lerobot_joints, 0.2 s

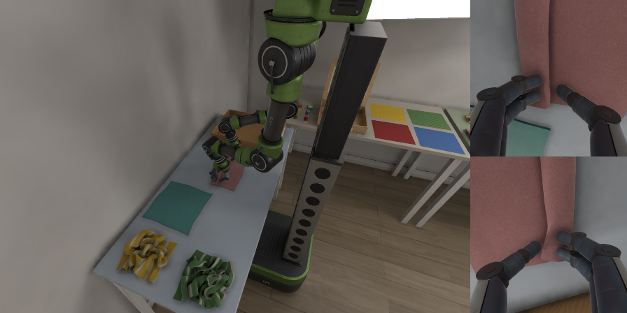R joints -21 -1 77 10 -102 20, 393 -94 830, 21 1 -98, 98 1 21, 18, tips 0 -18 146, 12 18 147, -12 16 146. L joints -21 -2 78 10 -102 22, 385 92 829, 21 0 -98, -98 -1 -21, 18, tips 0 18 145, 12 -17 146, -12 -17 147. Torso joints 816. Base. Camera -20 869 1760, 27 -70 -66, -93 -36 0
{"right_j1.pos": -20.5, "right_j2.pos": -0.6, "right_j3.pos": 76.7, "right_j4.pos": 9.8, "right_j5.pos": -102.1, "right_j6.pos": 19.7, "right_grip.pos": 14, "right_thumb_x.pos": 0.0, "right_thumb_y.pos": -18.1, "right_thumb_z.pos": 145.6, "right_index_x.pos": 11.5, "right_index_y.pos": 17.5, "right_index_z.pos": 146.5, "right_middle_x.pos": -11.5, "right_middle_y.pos": 16.1, "right_middle_z.pos": 146.0, "left_j1.pos": -21.5, "left_j2.pos": -1.6, "left_j3.pos": 77.6, "left_j4.pos": 10.3, "left_j5.pos": -102.1, "left_j6.pos": 21.6, "left_grip.pos": 14, "left_thumb_x.pos": 0.0, "left_thumb_y.pos": 17.7, "left_thumb_z.pos": 145.5, "left_index_x.pos": 11.5, "left_index_y.pos": -16.9, "left_index_z.pos": 146.4, "left_middle_x.pos": -11.5, "left_middle_y.pos": -17.3, "left_middle_z.pos": 146.6, "t1.pos": 815.8, "forward.pos": 0.0, "left.pos": 0.0, "turn_left.pos": 0.0}

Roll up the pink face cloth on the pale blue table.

{"right_j1.pos": -19.9, "right_j2.pos": 1.8, "right_j3.pos": 73.5, "right_j4.pos": 10.5, "right_j5.pos": -105.3, "right_j6.pos": 19.5, "right_grip.pos": 14, "right_thumb_x.pos": 0.0, "right_thumb_y.pos": -17.4, "right_thumb_z.pos": 145.5, "right_index_x.pos": 11.5, "right_index_y.pos": 17.1, "right_index_z.pos": 146.4, "right_middle_x.pos": -11.5, "right_middle_y.pos": 16.7, "right_middle_z.pos": 146.3, "left_j1.pos": -20.7, "left_j2.pos": 0.8, "left_j3.pos": 74.5, "left_j4.pos": 11.3, "left_j5.pos": -105.4, "left_j6.pos": 21.0, "left_grip.pos": 14, "left_thumb_x.pos": 0.0, "left_thumb_y.pos": 17.3, "left_thumb_z.pos": 145.3, "left_index_x.pos": 11.5, "left_index_y.pos": -16.6, "left_index_z.pos": 146.3, "left_middle_x.pos": -11.5, "left_middle_y.pos": -17.0, "left_middle_z.pos": 146.5, "t1.pos": 815.6, "forward.pos": 0.0, "left.pos": 0.0, "turn_left.pos": 0.0}
